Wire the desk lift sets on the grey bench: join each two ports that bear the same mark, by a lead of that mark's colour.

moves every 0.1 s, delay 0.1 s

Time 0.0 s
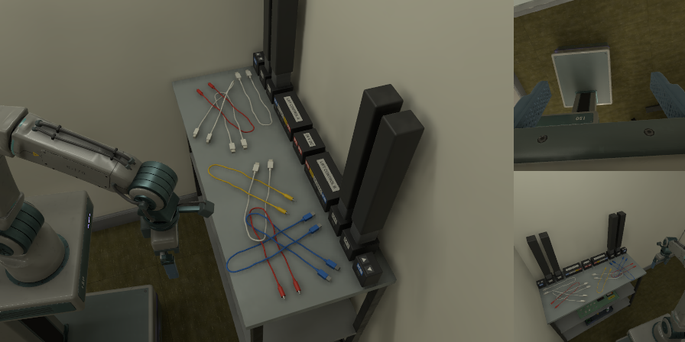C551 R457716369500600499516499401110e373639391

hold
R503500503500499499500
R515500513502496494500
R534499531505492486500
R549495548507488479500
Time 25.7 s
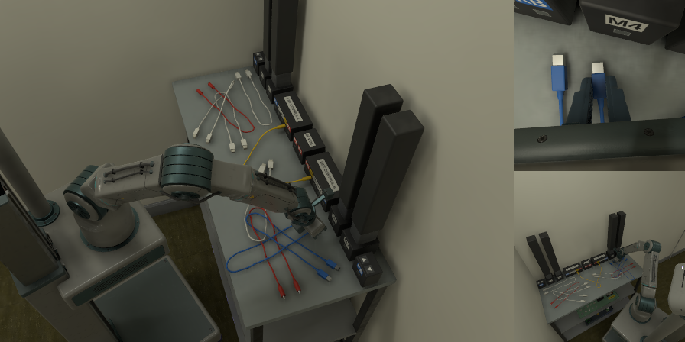C551 R546789428532592524560500420014e467674392

R492460495500503500500e476477497
R490451493500504500500
R489445491500505500500
R487444491500505501500
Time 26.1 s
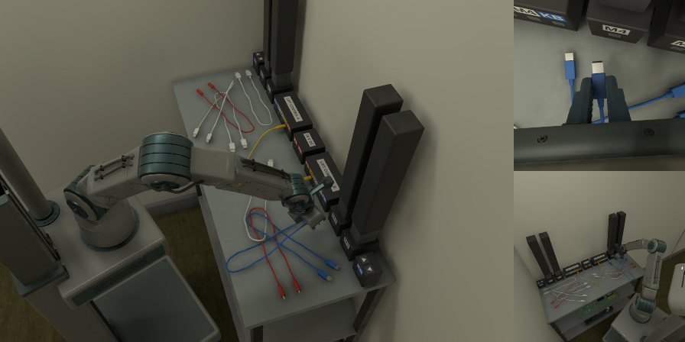C551 R543771425533592522556500417014e457663391

R488444491500505501500
R488444490500505500500
R488444489500505500500
R488444488500505501500
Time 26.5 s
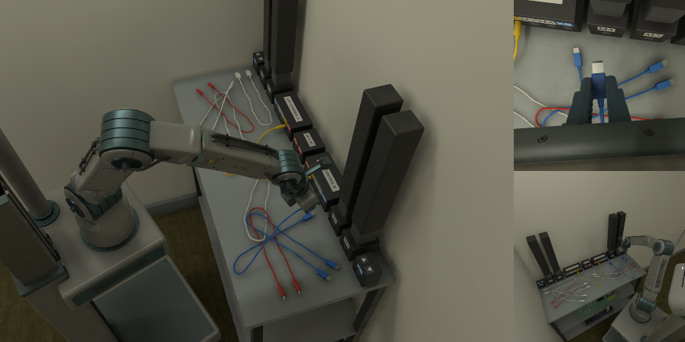C551 R538746421535592519549500413014e441651395

R488445486500505501500
R487445485500505501500
R487445486500505501500e474489513
R487446486499505501500e478491512
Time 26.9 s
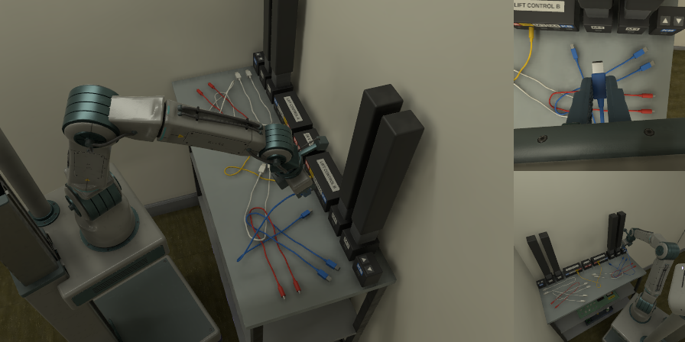C551 R532722415535592516542500409014e426644401

R488446485499505501500
R488445487500505501500
R488444489500504501500
R489443492500504501500
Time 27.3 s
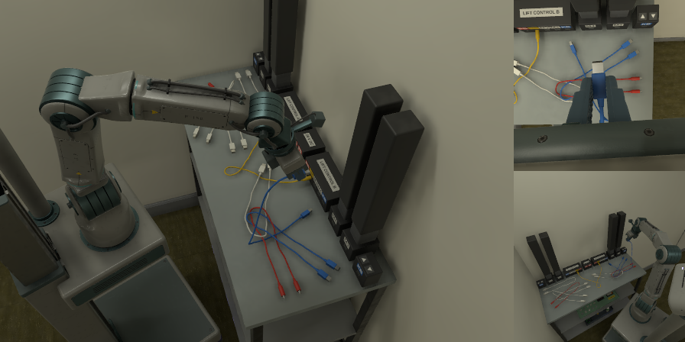C551 R526697409535593513535500406014e418640407

R490443495500503501500
R491443500500502501500
R492443504
R493444508
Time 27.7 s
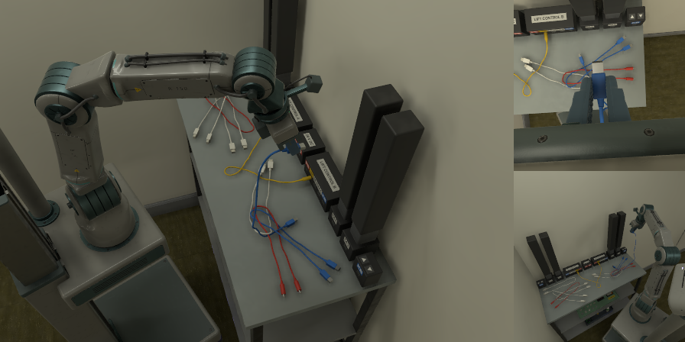C551 R521672407535593511531500405014e416639409

R495446511
R496455510
R498467508
R499483505
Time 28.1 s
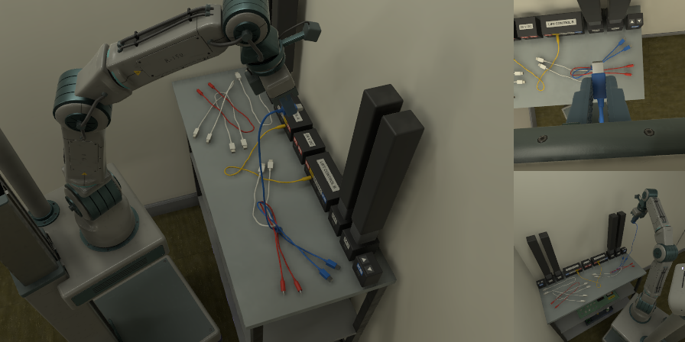C551 R519649411535593511530500405014e424642407

R500495502
hold
hold
hold
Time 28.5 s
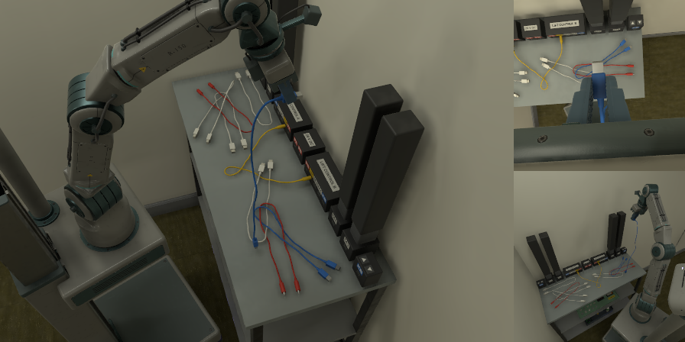C551 R518644412535593511530500405014e428643407

hold
hold
hold
hold
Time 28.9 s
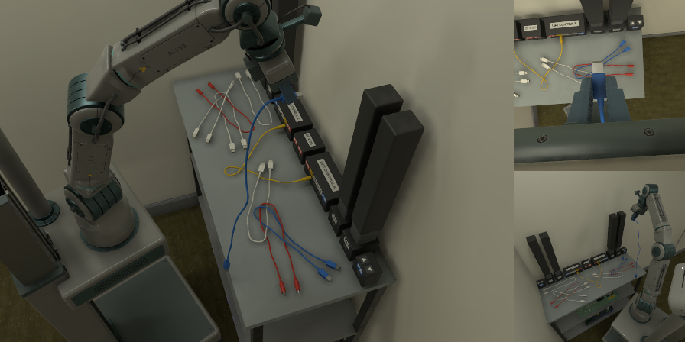C551 R518644412535593511530500405014e428643407

hold
hold
hold
hold
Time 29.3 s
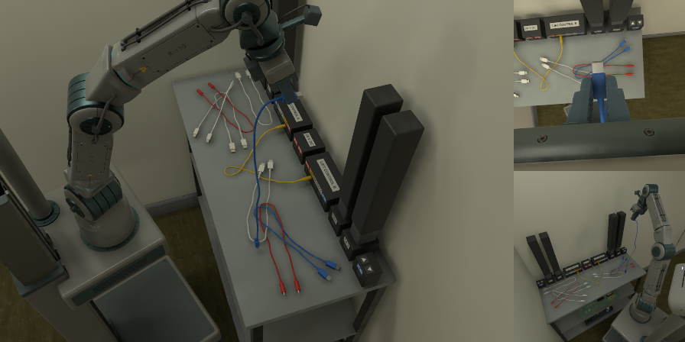C551 R518644412535593511530500405014e428643407

hold
hold
hold
hold
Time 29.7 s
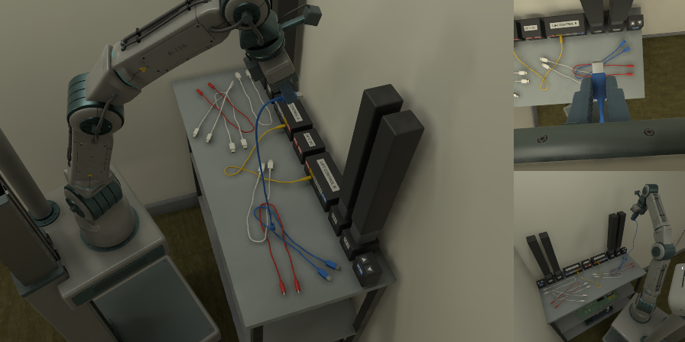C551 R518644412535593511530500405014e428643407

hold
hold
hold
hold
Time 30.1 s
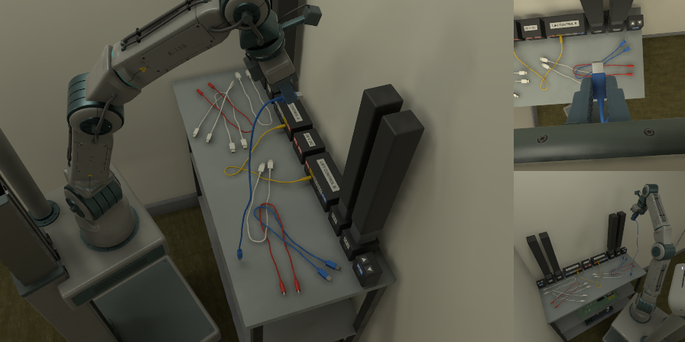C551 R518644412535593511530500405014e428643407

hold
hold
hold
hold
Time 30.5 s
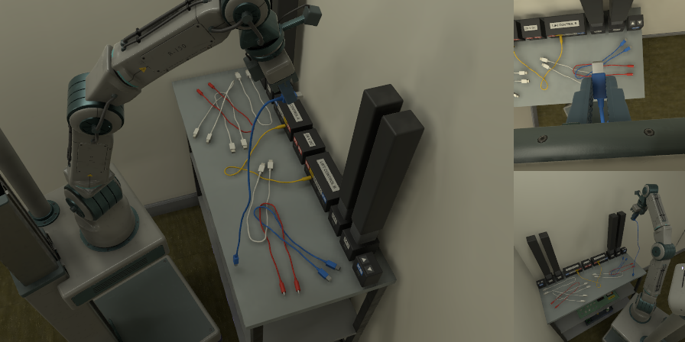C551 R518644412535593511530500405014e428643407

hold
hold
hold
R498500518e498499503
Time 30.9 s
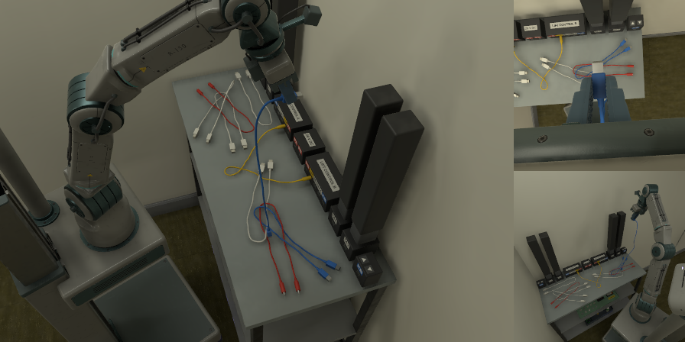C551 R518644412535593511530500405014e428643407

R496500538e495497509
R494500552
R494500557
R494499557
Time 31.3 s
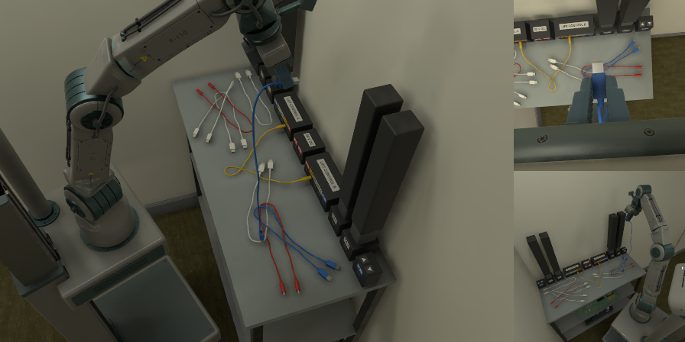C551 R517644426535593511530500405014e426642410

R494499557500500499500
R493500558
R492501558
R492503557
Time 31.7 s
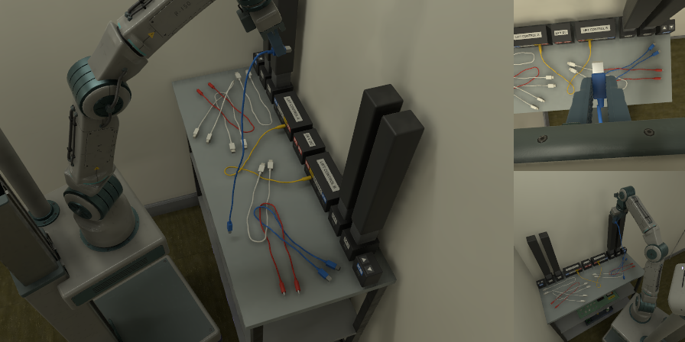C551 R514644452536593511530499405014e428642418

R491504556
R489506556501499499500
R488507556
R487509555e513508524
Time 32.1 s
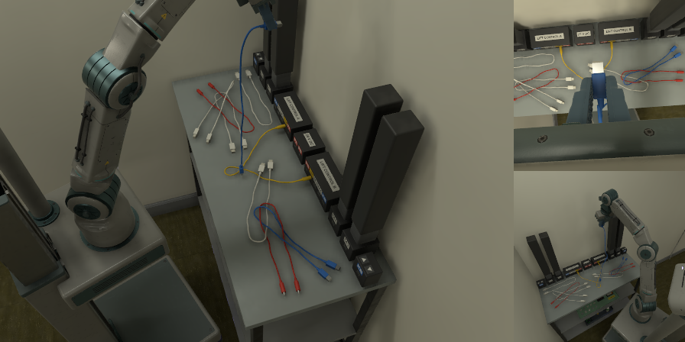C551 R511646477536593511530500405014e433644427

R487512556e512509526
R486514554e508509527
R484516553500500499500e506509527
R484520551
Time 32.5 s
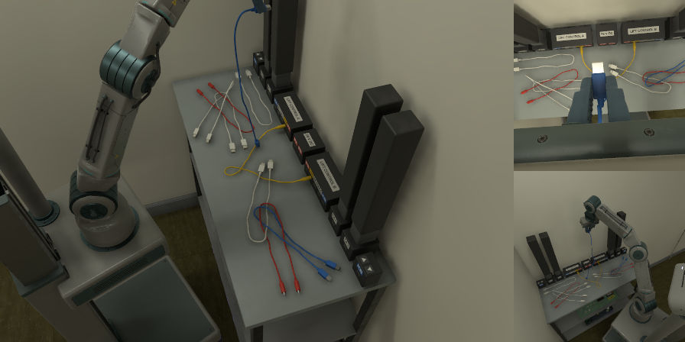C551 R505651501536592512531500405014e437647439

R484523550
R485527548
R485532546501500499500
R486537541
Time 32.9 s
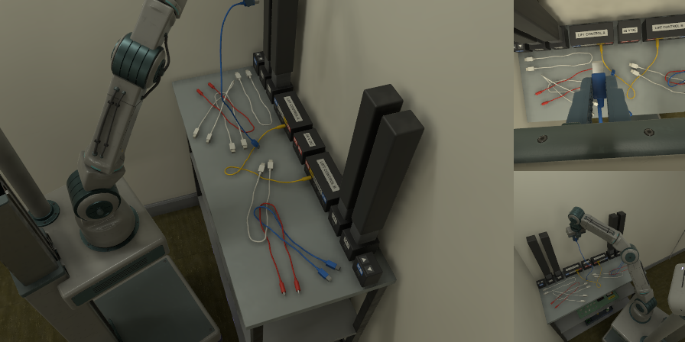C551 R498661524537592511530499405014e439651450

R488541536
R491547531
R493551525500500500500e507505503
R495553518e508504500
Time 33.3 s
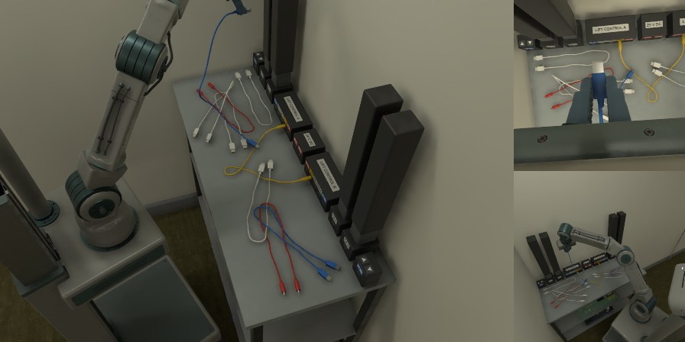C551 R493680540538592512530500405014e439654456

R497555514501500499500e507504499
R499557510
R501557507
R503557504
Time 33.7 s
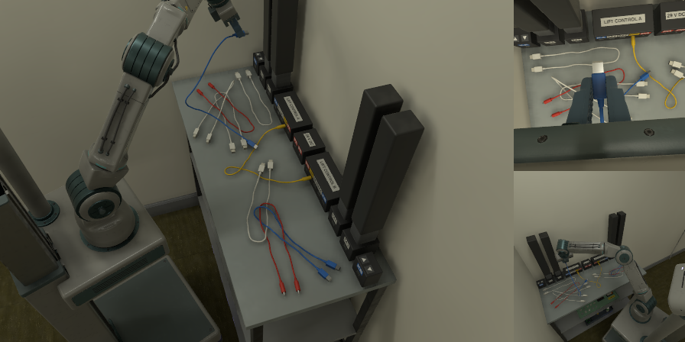C551 R491704547539591512530500405014e443656456

R505557502
R507557501500500499500e514511505
R508557500
R509557499
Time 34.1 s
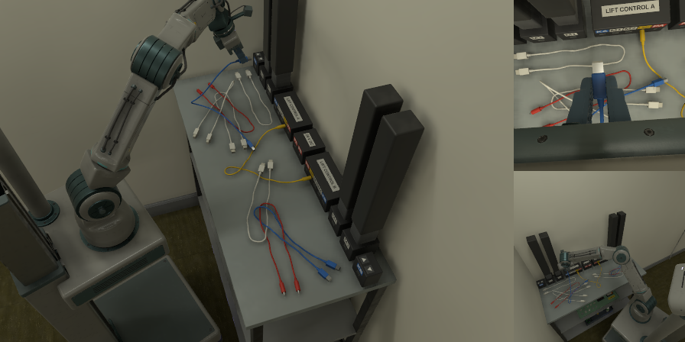C551 R493730549540591512530499405014e447660458

R510556499
R512556500e516520512
R514556501501500499500e517524513
R516556502e517526515
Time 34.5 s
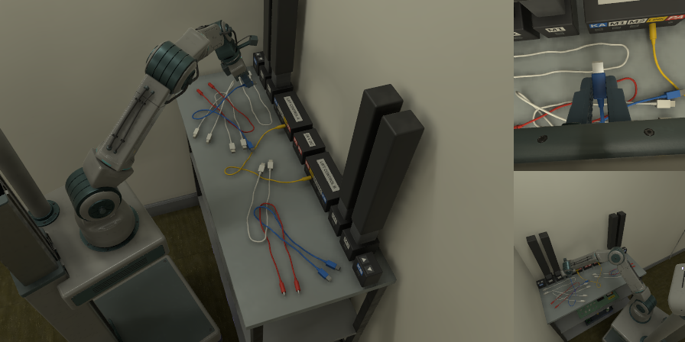C551 R498755548540591512530499405014e454667463

R516553504e515528517
R515543505e512526515
R512532504e509521511
R506516502e505511506
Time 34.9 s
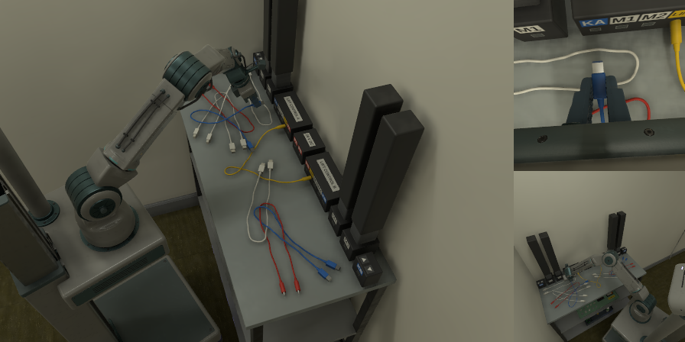C551 R505778550541591513530500405014e460679470

Re501503502
hold
hold
hold
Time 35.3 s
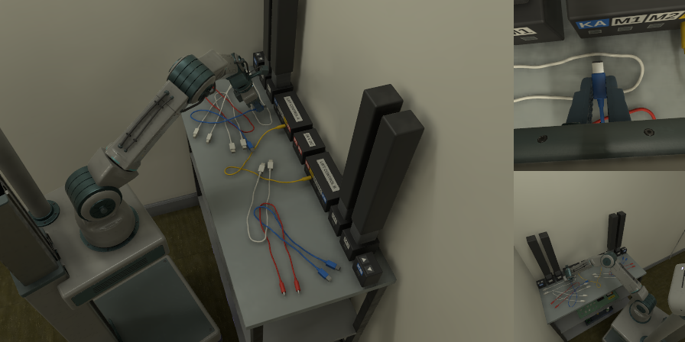C551 R506782550541590513531500405014e461682471

hold
R511501504
R521502508
R520504507
R511504504500499500500
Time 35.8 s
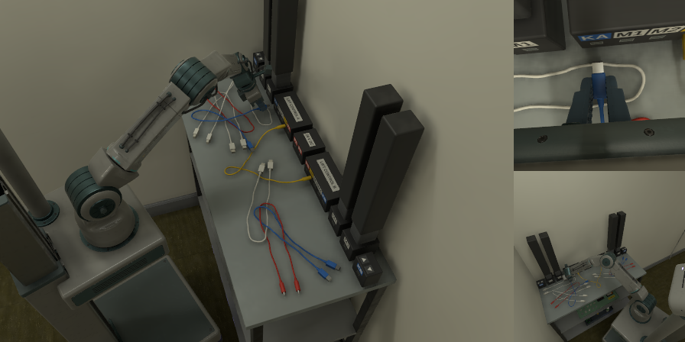C551 R511783552541590513530500405014e463685472

R506503502
R505503501
R506502502
R505500502
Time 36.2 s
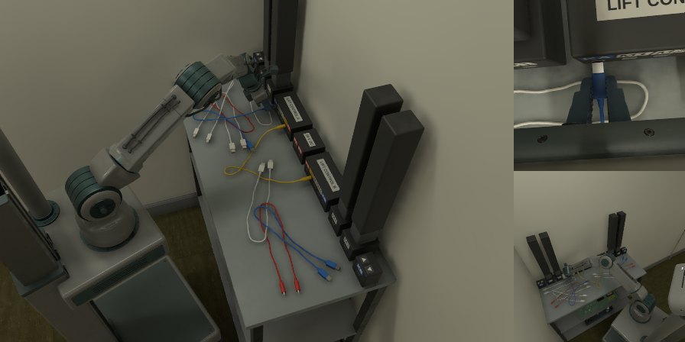C551 R515784553540591513531500405014e465689473

hold
R503500502
hold
hold
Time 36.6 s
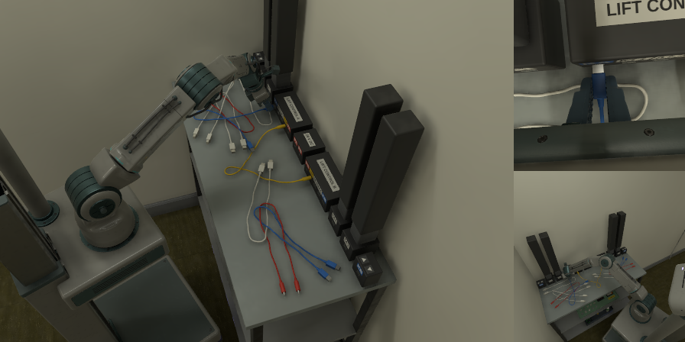C551 R515784553540591512531499405014e465690473

R505500502
R508500503
R512500505
R514500505
R515500505
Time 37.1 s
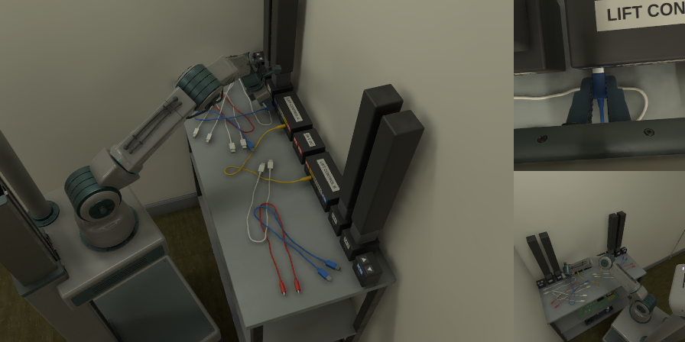C551 R516784554539591512531499405014e466691474

R513500504502500498500
R506500502
R502500501
R500500500
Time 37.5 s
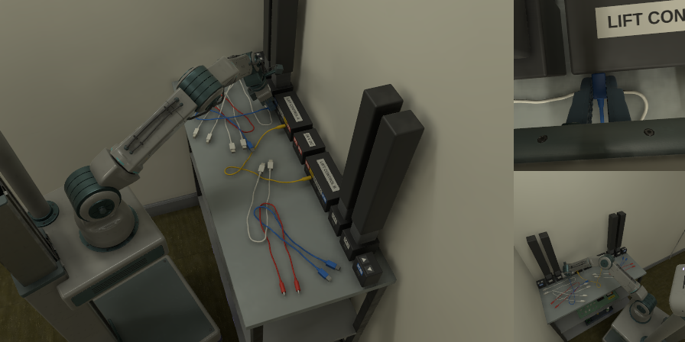C551 R518784554539591512531499405014e466692474

R500500500e501499498
R500500499
R499500500
hold
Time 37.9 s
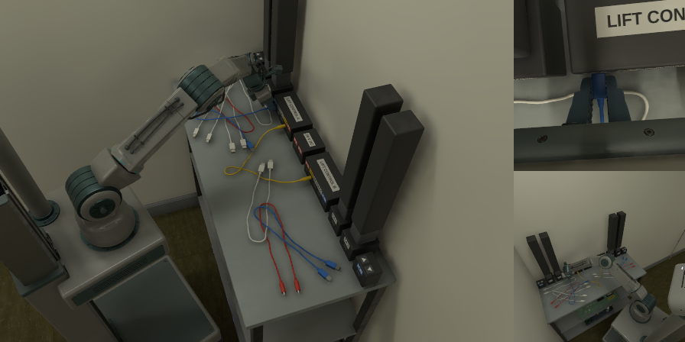C551 R518784554540591513531500405014e467691473

hold
R500499499500500500510
R499499500500500500508
hold
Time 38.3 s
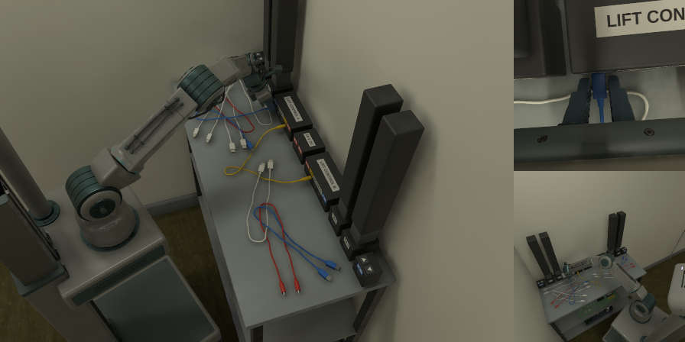C551 R518784554540591513531500405024e466691473

hold
hold
R501500499
hold
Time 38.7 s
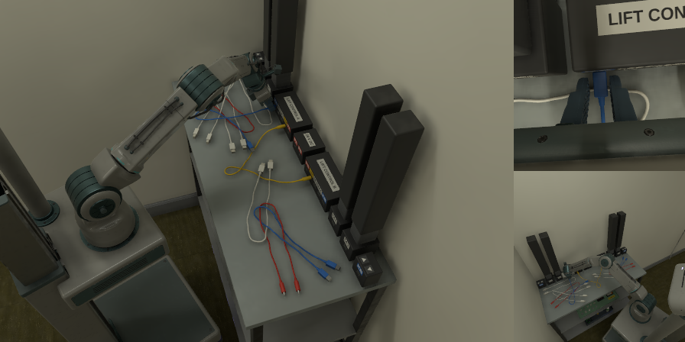C551 R517784554540591513531500405022e466691473

hold
hold
R495490498
R491479494500499500500
R491476481500492500500
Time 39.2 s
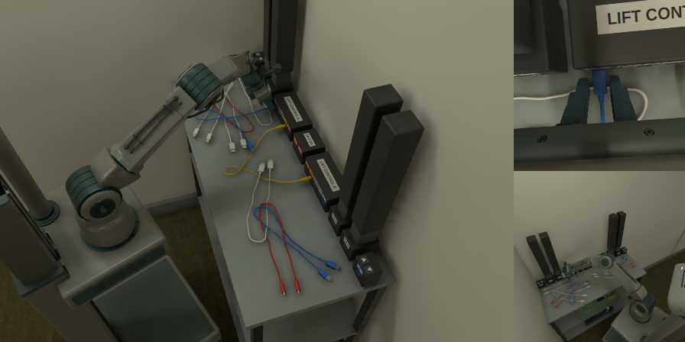C551 R516781554540591513531500405022e466689473

R495481466500485500518
R496489451500480500500
R494494442500476500500e507471440
R494498439500475500500
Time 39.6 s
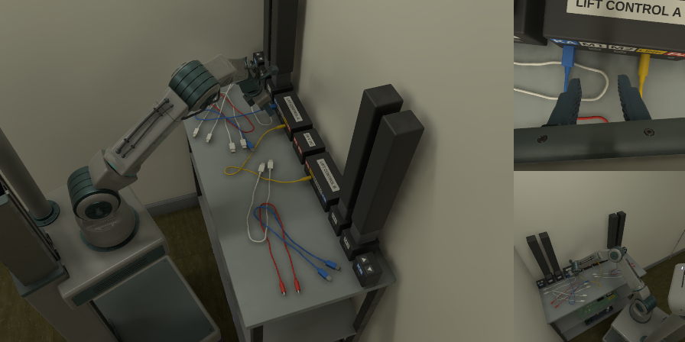C551 R513775537536590522553500415040e465676458

R494501439500475501500
R493504440500475501500
R493506439500475501500
R493508439500475500500e511512425
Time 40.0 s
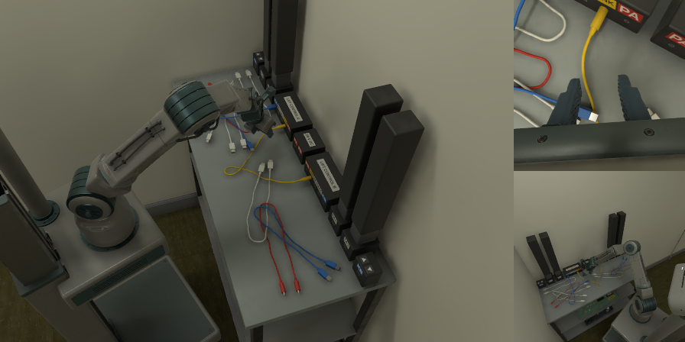C551 R510775510525590534581500441040e468668430

R494510441500476500500
R496512453500480501500
R497513468500485501500
R498509484500492500500
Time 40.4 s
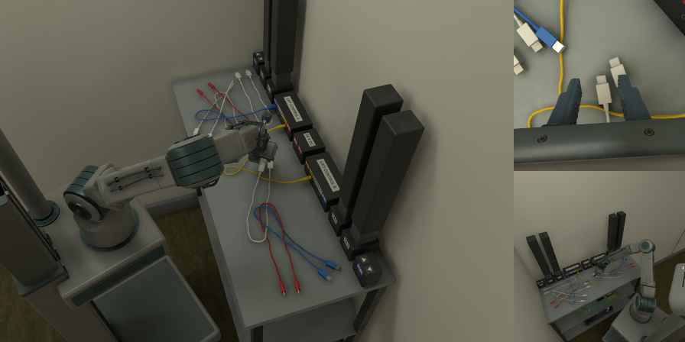C551 R507780487513590541595500470040e471675400

hold
hold
hold
hold
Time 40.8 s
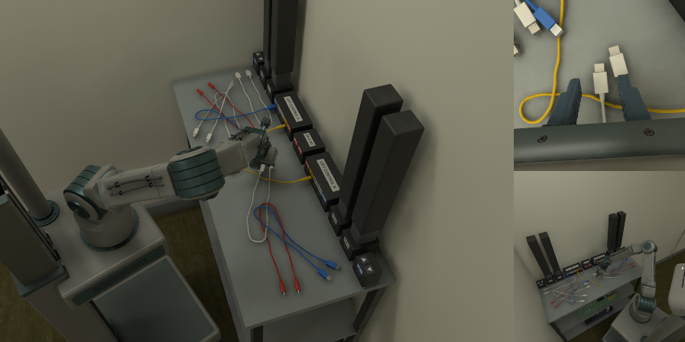C551 R507781485511590541597500474040e472678394

hold
R500500500500500500485
hold
hold
hold
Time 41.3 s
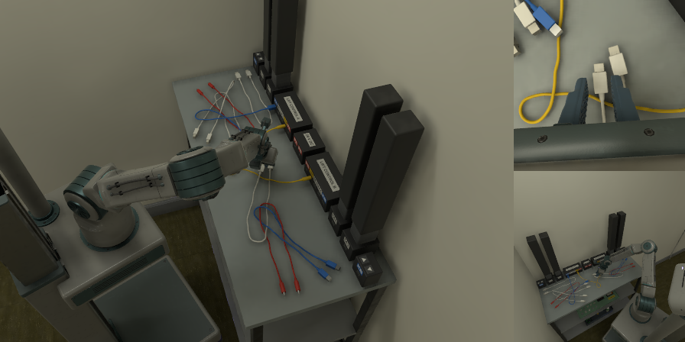C551 R507781485511590541597500474025e472678394

R500505499498499500500
R499515498496499501500
R499519498497499501500
R500516499
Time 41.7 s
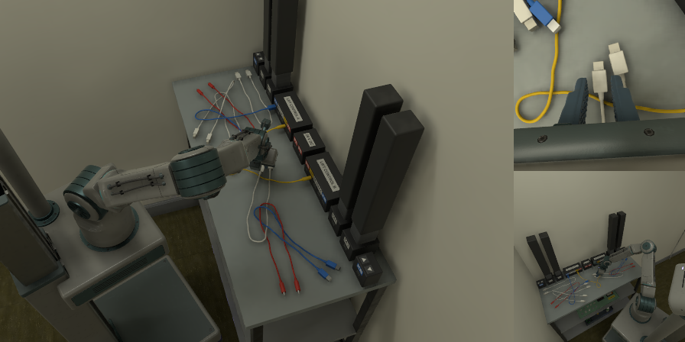C551 R507784484510592539597500475025e473679396

R500510499
R500505500
R500503500
hold
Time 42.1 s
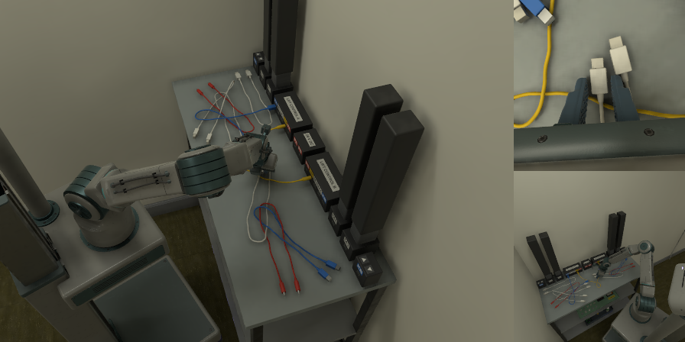C551 R507789484510592538597500476025e475681398

hold
R500500500500500500475
hold
hold
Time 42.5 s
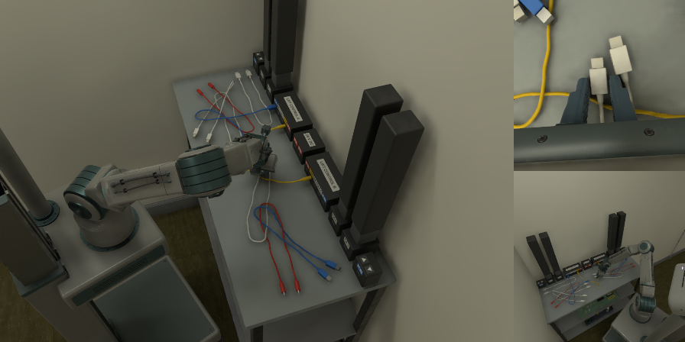C551 R507790484510592538597500476017e475681398

hold
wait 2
R499490500e497499494
R501480498500502500500
R507477490500510500500
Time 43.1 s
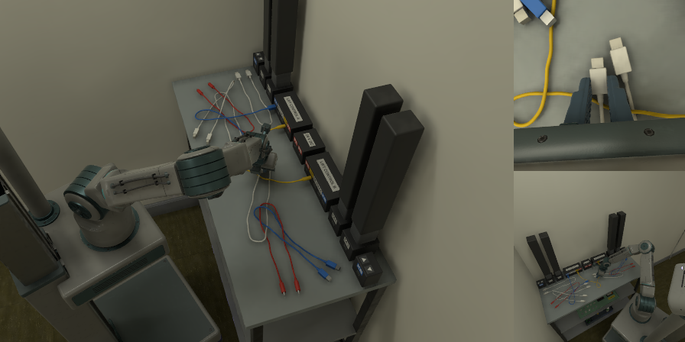C551 R507787484510592538597500475017e475681397

R515480481500519500500
R523485472501525500500
R529490465501529499500
R532496462501531499500e483478511
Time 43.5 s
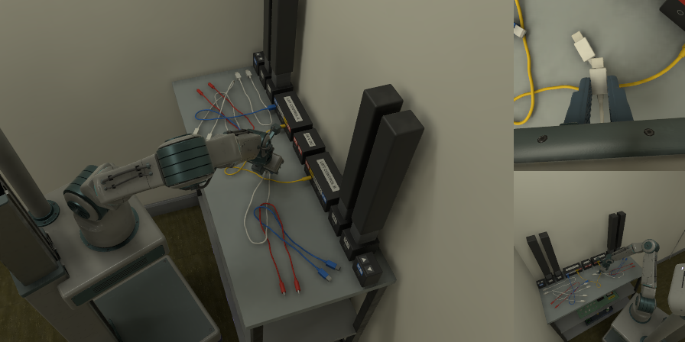C551 R514779474521592534585500447017e467671396

R533499462501531499500e488483515
R534502463500531499500e493487522
R534505466500530499500e498492526
R529509475500525499500e504498526
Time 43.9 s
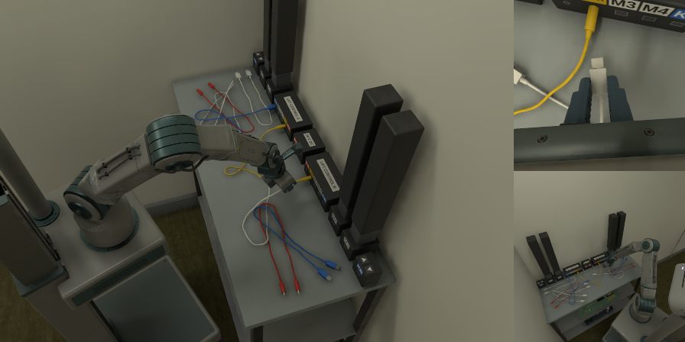C551 R529779458535591522552500414017e462664402

R522509484500519498500e507501523
R512506493500510499500e505501515
Re501501507
R500500499499501500500
